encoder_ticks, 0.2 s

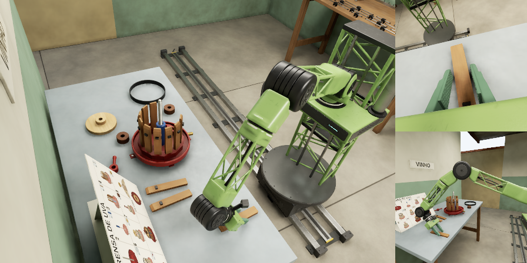R joints -14 62 77 12 85 12, 828 246 811, -71 4 -71, 6 100 -1, 39. Torso joints 638. Base. Camera 1349 596 1819, -44 -57 -70, -83 56 7
1887,2756,2923,2188,3012,2183,39,638,0,0,2048

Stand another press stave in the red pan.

1887,2754,2927,2187,3004,2183,15,638,0,0,2048
